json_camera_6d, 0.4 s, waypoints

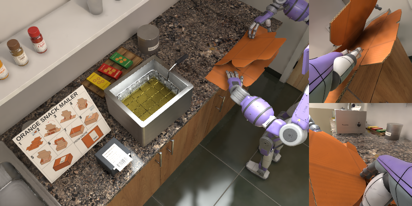R 615 -389 1775, 5 90 43, -97 14 -18, 96, tips 15 -12 123, 21 100 126, 4 106 125, -12 107 122. L 424 -72 1666, 1 31 95, -3 95 -31, 25, tips 56 -104 74, 27 -143 97, 4 -145 111, -18 -145 98. Base. Camera 2234, -1 -55 -83
{"right": {"position": [0.615, -0.389, 1.775], "rotation": [0.222, 0.406, -0.887, -0.974, 0.135, -0.182], "gripper": 0.096, "thumb": [0.015, -0.012, 0.123], "index": [0.021, 0.100, 0.126], "middle": [0.004, 0.106, 0.125], "ring": [-0.012, 0.107, 0.122]}, "left": {"position": [0.424, -0.072, 1.666], "rotation": [0.999, 0.029, -0.022, -0.034, 0.950, -0.311], "gripper": 0.025, "thumb": [0.056, -0.104, 0.074], "index": [0.027, -0.143, 0.097], "middle": [0.004, -0.145, 0.111], "ring": [-0.018, -0.145, 0.098]}, "base": [0.000, 0.000, 0.000]}

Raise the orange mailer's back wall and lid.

{"right": {"position": [0.619, -0.384, 1.784], "rotation": [0.275, 0.480, -0.833, -0.959, 0.195, -0.205], "gripper": 0.086, "thumb": [0.015, -0.012, 0.123], "index": [0.019, 0.093, 0.127], "middle": [0.004, 0.106, 0.125], "ring": [-0.013, 0.107, 0.122]}, "left": {"position": [0.371, -0.036, 1.648], "rotation": [0.995, 0.084, -0.058, -0.098, 0.944, -0.316], "gripper": 0.029, "thumb": [0.056, -0.103, 0.074], "index": [0.027, -0.143, 0.097], "middle": [0.004, -0.153, 0.103], "ring": [-0.018, -0.144, 0.098]}, "base": [0.000, 0.000, 0.000]}
